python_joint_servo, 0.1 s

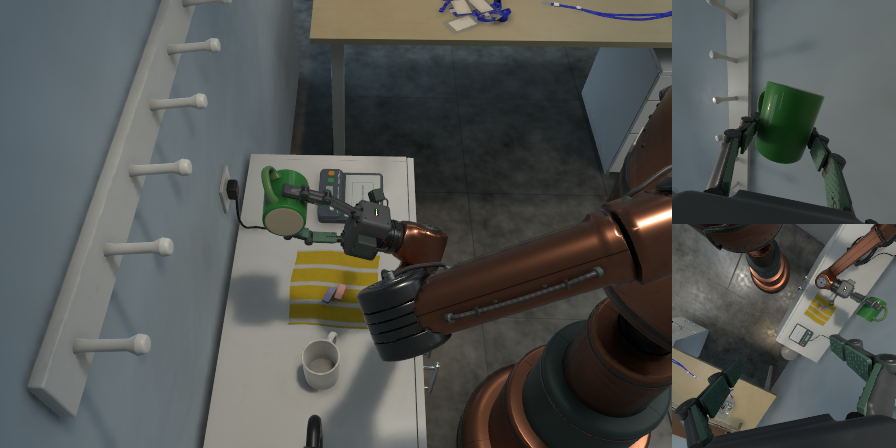R joints 128 34 -78 75 129 -102 73, 508 48 1621, 0 0 -100, 0 100 0, 138. L joints 41 58 -97 93 -38 -115 -146, 557 471 1228, 69 65 34, 11 36 -93, 76. Torso joints 691. Camera 15 833 2076, 44 -39 -81, -68 -73 -2
right.servo_j([2.236, 0.591, -1.364, 1.303, 2.252, -1.785, 1.269])
right.gripper.move(0.138)
left.servo_j([0.720, 1.008, -1.692, 1.627, -0.665, -2.010, -2.548])
left.gripper.move(0.076)
torso.move(0.691)

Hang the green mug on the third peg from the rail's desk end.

left.servo_j([0.690, 1.014, -1.570, 1.539, -0.809, -2.026, -2.479])
left.gripper.move(0.060)
